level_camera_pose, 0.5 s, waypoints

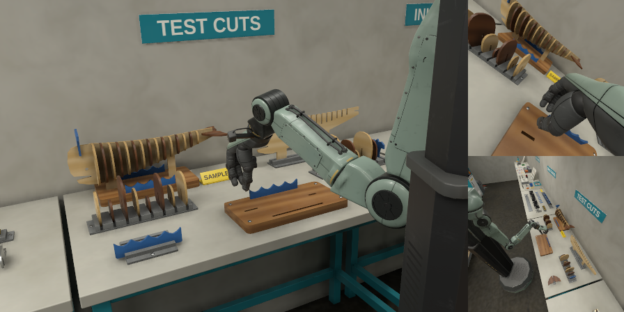R 1 413 1036, -1 100 3, -44 -3 90, 22, tips 19 36 148, 31 77 150, 8 77 150, -14 49 79. Base. Camera 1307, -2 31 95, 100 5 0
R500603509499600503456497590022t500500500i500500500m500500500r500500500 B500500500

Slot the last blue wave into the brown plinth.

R464604480499600501457499590022t500501500r500500501
